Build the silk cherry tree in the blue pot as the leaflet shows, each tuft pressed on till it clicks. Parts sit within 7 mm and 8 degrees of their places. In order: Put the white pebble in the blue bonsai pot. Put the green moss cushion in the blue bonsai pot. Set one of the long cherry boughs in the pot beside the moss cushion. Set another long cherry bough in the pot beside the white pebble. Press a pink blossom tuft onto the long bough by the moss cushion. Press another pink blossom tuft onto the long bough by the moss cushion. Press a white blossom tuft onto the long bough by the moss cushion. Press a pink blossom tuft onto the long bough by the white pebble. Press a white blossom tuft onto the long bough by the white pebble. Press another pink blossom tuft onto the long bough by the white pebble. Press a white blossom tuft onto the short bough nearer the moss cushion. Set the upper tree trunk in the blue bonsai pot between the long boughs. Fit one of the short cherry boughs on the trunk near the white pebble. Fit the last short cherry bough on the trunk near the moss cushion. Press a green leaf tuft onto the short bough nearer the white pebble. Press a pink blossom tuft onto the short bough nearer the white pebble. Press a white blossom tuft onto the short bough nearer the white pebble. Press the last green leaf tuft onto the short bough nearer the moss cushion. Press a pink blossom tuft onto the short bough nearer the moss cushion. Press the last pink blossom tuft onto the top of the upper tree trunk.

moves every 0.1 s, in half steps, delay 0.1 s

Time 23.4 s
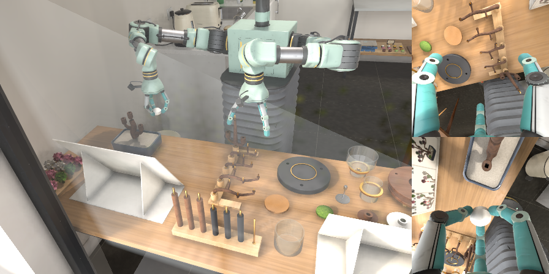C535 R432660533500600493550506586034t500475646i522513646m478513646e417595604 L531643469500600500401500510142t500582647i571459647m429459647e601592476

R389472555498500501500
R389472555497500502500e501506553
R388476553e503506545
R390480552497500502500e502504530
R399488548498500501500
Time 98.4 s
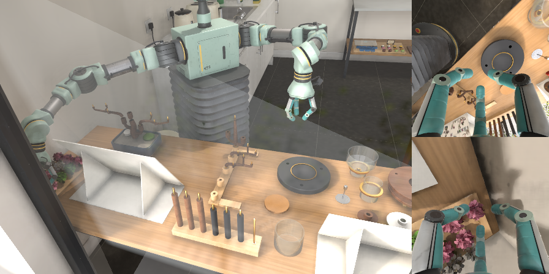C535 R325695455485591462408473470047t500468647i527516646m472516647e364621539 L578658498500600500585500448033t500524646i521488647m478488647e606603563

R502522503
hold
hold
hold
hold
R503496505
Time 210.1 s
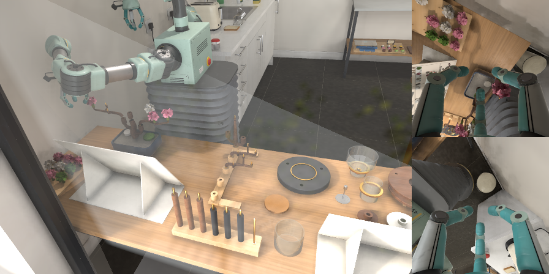C535 R398603663500600500491500600033t500476646i521512646m479512646e447555713 L346647537500600494442505581050t500533646i529484647m471484647e385600483

L428542399501480504500
L429544401501478504500
L429546401502478506500
L430548402502478506500
L430552402502478506500
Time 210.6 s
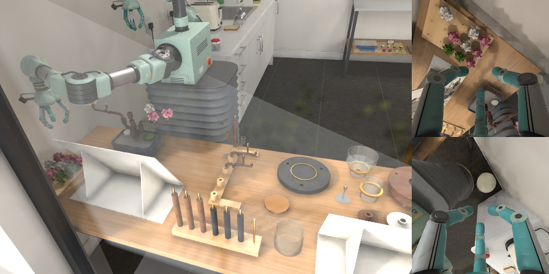C535 R398603663500600500492500600033t500476646i521512646m479512646e447555713 L329657514499600496429502571050t500533646i529484647m471484647e389606478

L431554404501480504500
L432556406501480504500
L432560408499480506500
L436562413500482507500
L444562425500484507500
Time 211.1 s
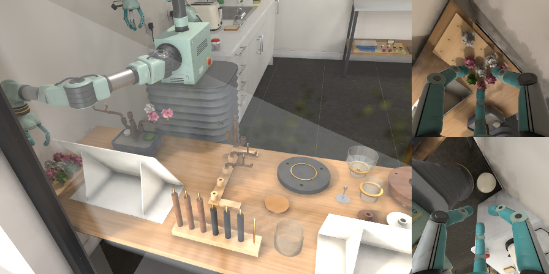C535 R398603663500600500491500600033t500476646i521512646m479512646e447555713 L312672489497600497418499557050t500533646i529484647m471484647e383611483

L456560438501488504500
L469550461500490503500
L482538478500494503500
L491524491500496503500
L498514497
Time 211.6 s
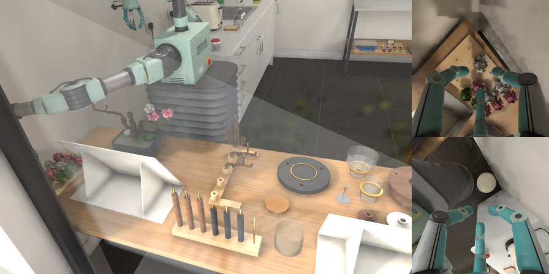C535 R398603663500600500491500600033t500476646i521512646m479512646e447555713 L304684477495600497413497550050t500533646i529484647m471484647e376617489

hold
hold
hold
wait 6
L505494504
hold
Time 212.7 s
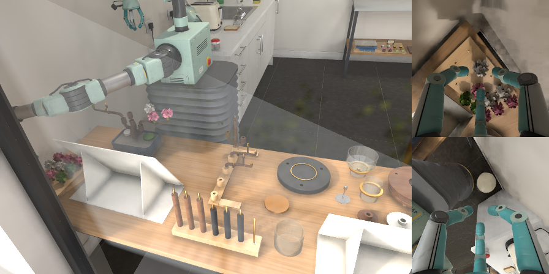C535 R398603663500600500492500600033t500476646i521512646m479512646e447555713 L303686477494600497413497549050t500533646i529484647m471484647e376618490

hold
hold
L504514502t500501501i499500500m501500500
L504534502t500497499i494503498m505503498
L502554503t500498500i499500500m502501500
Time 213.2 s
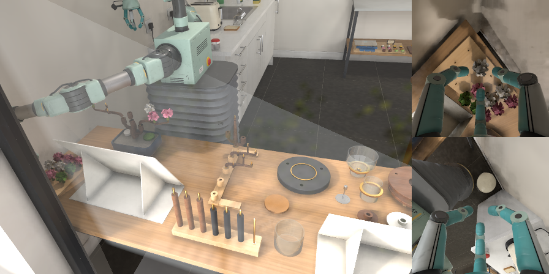C535 R398603663500600500491500600033t500476646i521512646m479512646e447555713 L303687477494600497413497549050t500533647i528484647m471484647e376618490

L502560503t500497499i496502499m504502499
L502556503t500500501i502499501m499499501
L504546502
L503526500
hold
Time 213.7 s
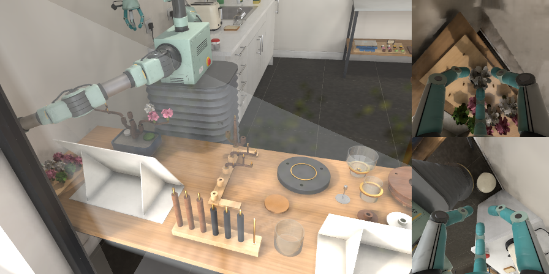C535 R398603663500600500491500600033t500476646i521512646m479512646e447555713 L303700477495600497413497549046t500531647i527484647m473485647e374625493

L504498502
hold
hold
Lt500495500i496502500m504502500
Li495503500m505503500
Lt500494500i495503500m505503500
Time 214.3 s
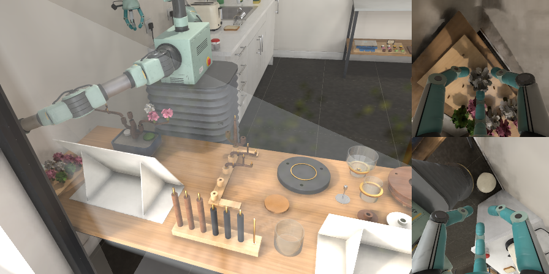C535 R398603663500600500492500600033t500476646i521512646m479512646e447555713 L303701477494600497413497549045t500530647i527485647m474485647e374626493

Lt500494500i495503500m505503500
Lt500498499i497502499m502501499
Lt500496498i493504497m507504497
Lt500495497i492505496m508505496
Lt500494498
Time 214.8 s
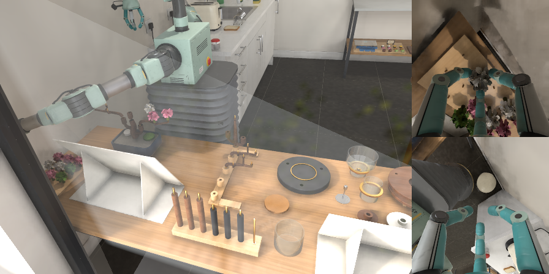C535 R398603663500600500492500600033t500476646i521512646m479512646e447555713 L303701477494600497413497549036t500526647i523487647m478487647e374626493

Li493504497m507504497
hold
L504494502t500493497i491505496m509505496
L504482502t500487495i484509493m516509493
L504468502t500482492i478512489m521512489
L507452503500504500500i478513489m521512489
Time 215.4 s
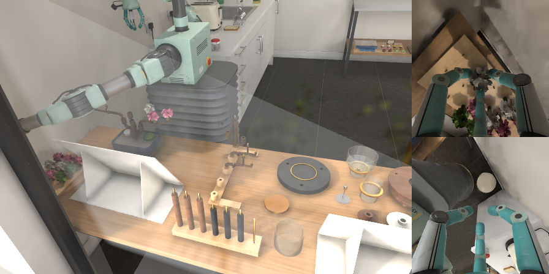C535 R398603663500600500491500600033t500476646i521512646m479512646e447555713 L303701477494600497413497549035t500525646i522487646m478488646e374626493

L513442501500510500500m521512489
L530428501502520499500
Re496500498 L548416502502530499500e548448446
L572408508500538497500
L588410516500544497500
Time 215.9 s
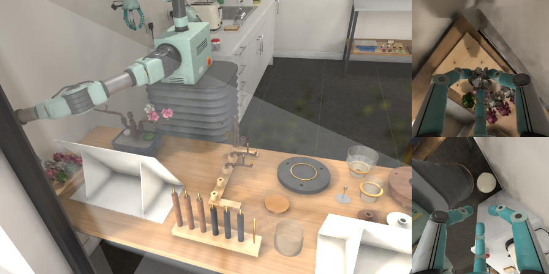C535 R398603663500600500492500600033t500476646i521512646m479512646e447555713 L307688477494600498419497558034t500524646i522487646m479488646e380618485

L597414526502548496500
L597420536502550496500
L596426552501552494500
L591432565499552496500
L581438582499552496500
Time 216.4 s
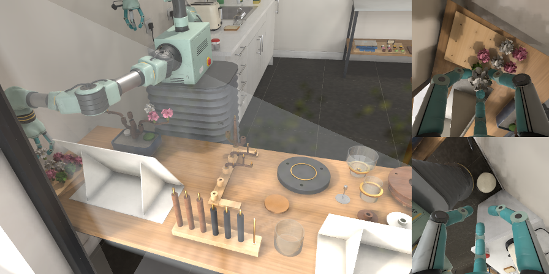C535 R398603663500600500492500600033t500476646i521512646m479512646e447555713 L327669484496600500446498584034t500524646i522487646m479488646e399612471

L570444595499552496500
L555454608499550496500i479514489m521511489
L542462613499548496500
L525474610499540496500
L514486598499532496500
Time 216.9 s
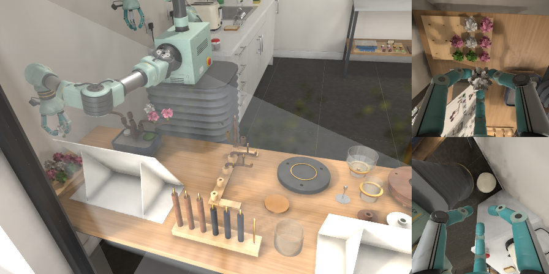C535 R398603663500600500492500600033t500476646i521512646m479512646e447555713 L342658505498600500482500598034t500524646i522487646m479488646e402611469

L505498575500522497500
L500506552502516499500
L501506526
hold
hold
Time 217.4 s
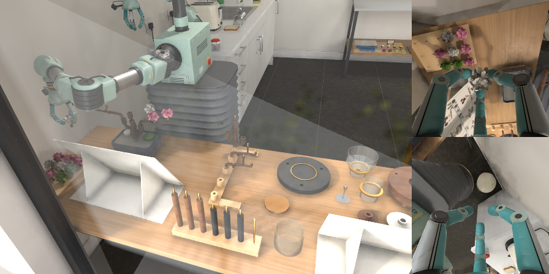C535 R398603663500600500491500600033t500476646i521512646m479512646e447555713 L343658521500600500500500600034t500524646i522487646m479488646e395608474

hold
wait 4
L501498502
hold
hold
hold
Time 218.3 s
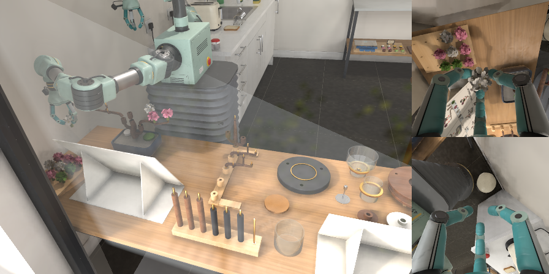C535 R398603663500600500492500600033t500476646i521512646m479512646e447555713 L342658521500600500500500600034t500524646i522487646m479488646e394608474

L503496500 B499500500
B490500500
B476499501
B463498501
B460498501
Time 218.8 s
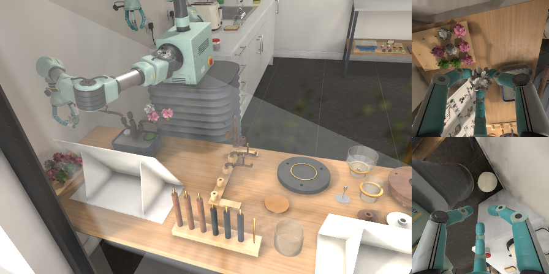C535 R402604662501600499491501600033t500476646i521512646m479512646e451555712 L347659519500600500500500600034t500524646i522487646m479488646e399608473

Li479515488m520512489 B467498500
B483499500
hold
hold
hold
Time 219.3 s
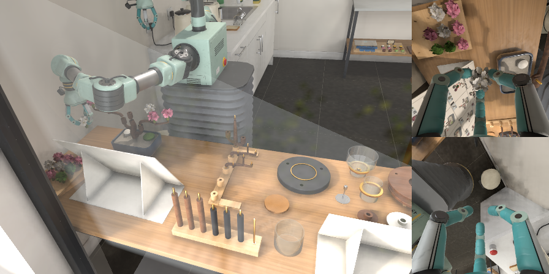C535 R415603658500600500491500600033t500476646i521512646m479512646e463555708 L360658516499600500500500600033t500525646i522487646m479488646e411608470

hold
hold
hold
hold
hold
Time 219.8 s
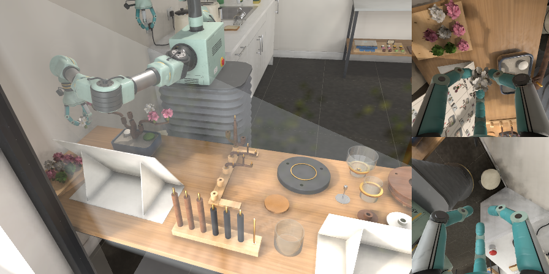C535 R415603658500600500491500600033t500476646i521512646m479512646e463555709 L360657516499600500500500600033t500525646i522487646m479488646e411608469

hold
R501498502
hold
R507498500 L507494503
L511486509501508502500
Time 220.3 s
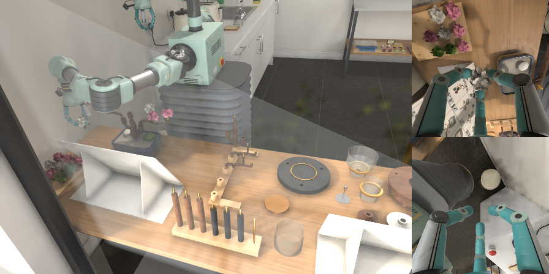C535 R414603659500600500491500600033t500476646i521512646m479512646e463555708 L359658516500600500500500600033t500525646i522487646m479488646e411608469

R501500502 L518478522501518502500
L527466535502532503500
L536456543502544503500
L543448550505556504500
L548446554508566504500
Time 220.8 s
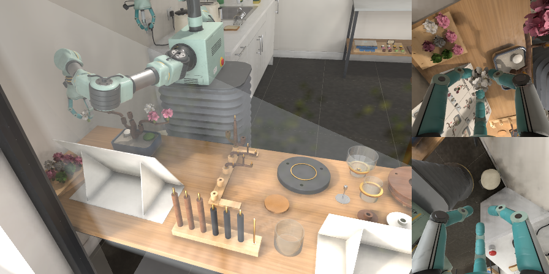C535 R414603659500600500491500600033t500476646i521512646m479512646e463555709 L365651524498600502526498597033t500525646i522487646m479488646e411606470

L550448556508568504500
L548452557508566504500m519512490
L544458552506558501500
L539466548506548501500
L532478538504536499500
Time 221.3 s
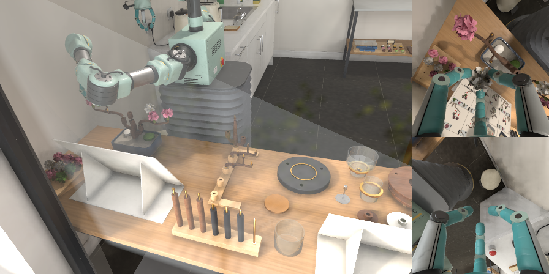C535 R414603659500600500491500600033t500476646i521512646m479512646e463555708 L374642535498600508566495575033t500525646i522487646m479488646e409603471

L525492529504524499500
L516500516502514499500
L509504509
L505502504502504499500
hold
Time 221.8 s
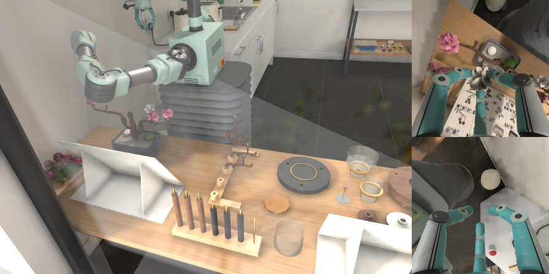C535 R414603659500600500491500600033t500476646i521512646m479512646e463555708 L378641540499599511576494564033t500525646i522487646m479488646e407602473

hold
hold
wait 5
L501510502496498501500
L501524502493498500500
L502532503492500499500
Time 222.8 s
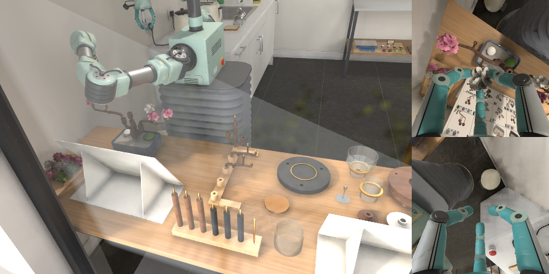C535 R414603659500600500491500600033t500476646i521512646m479512646e463555708 L377642540500600510576494564033t500525646i522487646m479488646e407602473

L502530503494500499500
L502524503
L504520502
L504518499
L503514500
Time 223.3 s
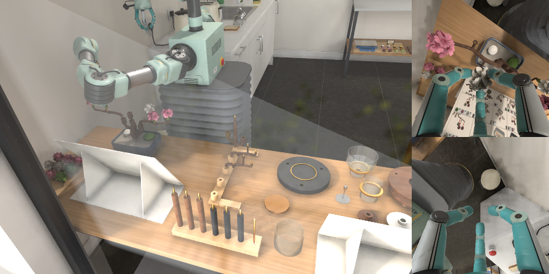C535 R414603659500600500491500600033t500476646i521512646m479512646e463555708 L377648540500600507576495565033t500525646i522487646m479488646e406603474

L503508500
hold
hold
hold
hold
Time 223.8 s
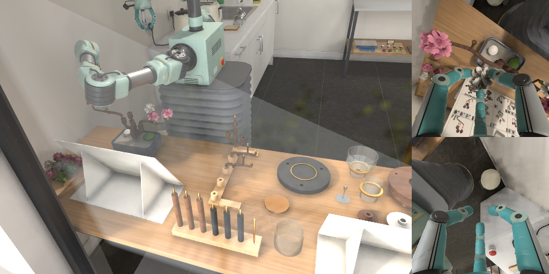C535 R414603659500600500491500600033t500476646i521512646m479512646e463555708 L378651540500600507576495565033t500525646i522487646m479488646e406604473

L501504502
L501510502
L503516500
L503514500
hold
L503506500
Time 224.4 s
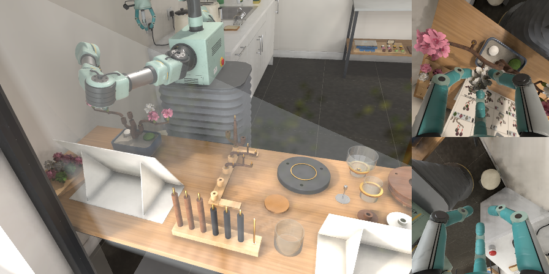C535 R414603659500600500491500600033t500476646i521512646m479512646e463555708 L378653540500600507576495565033t500525646i522487646m479488646e406605473

R501498502
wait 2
Lt500487495i484512491m514510493
L501504502t500496499i494504498m505503499
L501502502t500501500i501500500m499500500
Lt500502500i502499500m498499500
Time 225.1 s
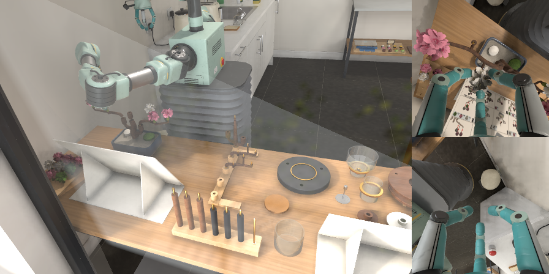C535 R414603659500600500491500600033t500476646i521512646m479512646e463555708 L378653540500600507576495565035t500525646i523487646m478488646e406605473

L503500500t500503500i503499500m498498500
L503494500t500504500i503498500m497498500
L504476499t500506500i505497500m494497500
L503458498m495497500
L500446497500496500500i502499500m497498500
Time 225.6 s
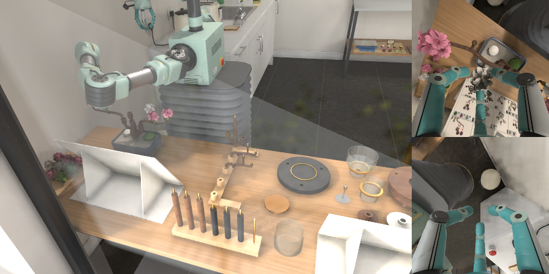C535 R414603659500600500491500600033t500476646i521512646m479512646e463555708 L378651540500600507576495565047t500532646i528484647m473485646e406605473

L494442492500490500500
L478456476500480500500
L458472459498470501500
L436498438497454500500e513498491
L421518424497442500500e512508489
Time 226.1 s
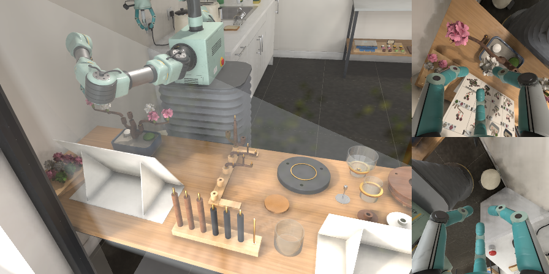C535 R414603659500600500491500600033t500476646i521512646m479512646e463555708 L372642535499600507567496574051t500534646i529483647m471483646e407602473

L413534417497432500500
L412544418496428501500
L413552420496424501500
L416556420496422501500
L419560421497422500500
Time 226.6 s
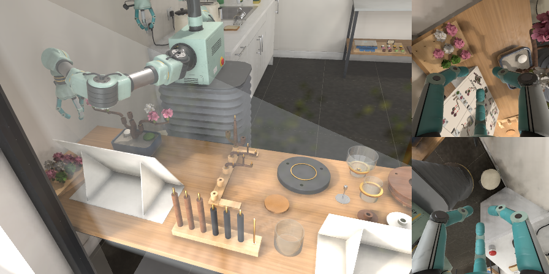C535 R414603659500600500491500600033t500476646i521512646m479512646e463555709 L352651516498600504518497598051t500534646i529483647m471483646e409605471

L420562422497422500500
L419566425497422500500
L420570427497422500500
L422574428497426500500
L427578432497430500500
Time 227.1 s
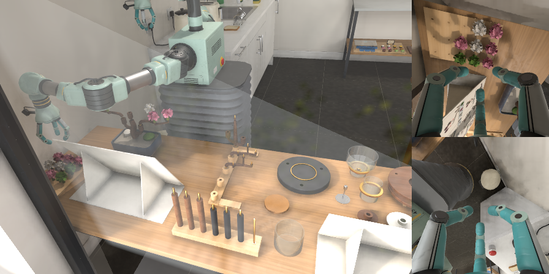C535 R414603659500600500491500600033t500476646i521512646m479512646e463555709 L334667497499600501458498591051t500534646i529483647m471483646e403610475

L436576442497440500500
L450570454498450501500
L466558470498464501500
L480544482498476501500
L491526494498488501500
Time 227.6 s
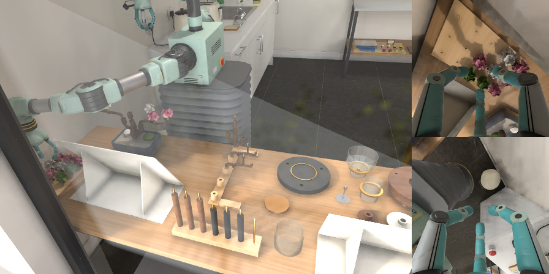C535 R414603659500600500491500600033t500476646i521512646m479512646e463555709 L322683486500600500425500567051t500534646i529483647m471483646e393616485

L499514498500494503500
hold
hold
L502496503500500500500
hold
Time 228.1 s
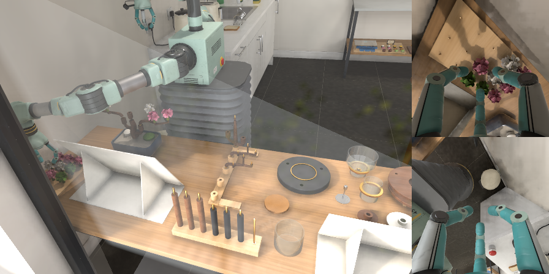C535 R414603659500600500491500600033t500476646i521512646m479512646e463555709 L321686485499600500423499563051t500534646i529483647m471483646e392618486

hold
hold
hold
L503516500t500499500i498501500m502501500
L501536502t500495499i494504498m506504498
L502556503t500499500i498501500m501501500
